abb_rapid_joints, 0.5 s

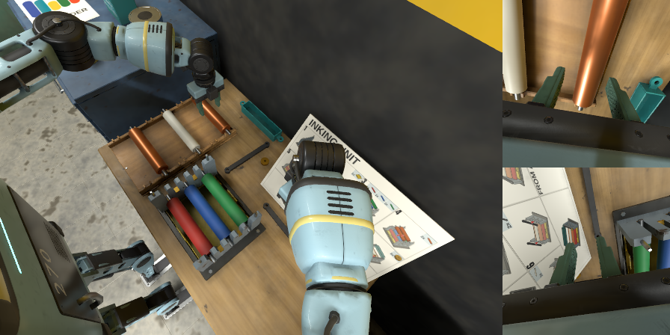R joints 117 31 -111 79 -78 78 -43, 562 -209 178, 0 -1 -100, -100 3 0, 29. L joints 102 28 -103 60 95 -75 -58, 604 244 85, -1 -1 -100, 100 0 -1, 58. Torso joints 484. Base. Camera 336 -270 744, 31 32 -89, 77 -64 4
T_ROB_R: MoveAbsJ [116.9,31.0,-110.8,78.9,-77.6,77.8,-43.4], vmax, fine, tool0;
T_ROB_R: g_MoveTo 28.9;
T_ROB_L: MoveAbsJ [101.6,27.6,-103.3,60.3,95.1,-75.3,-57.5], vmax, fine, tool0;
T_ROB_L: g_MoveTo 58.4;
Set_torso [483.7];
Set_base [0.0,0.0,0.0];

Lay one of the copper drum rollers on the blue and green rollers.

T_ROB_R: MoveAbsJ [116.9,30.9,-110.8,78.8,-77.5,77.8,-43.4], vmax, fine, tool0;
T_ROB_L: MoveAbsJ [99.7,27.0,-102.7,55.0,94.9,-74.4,-62.0], vmax, fine, tool0;
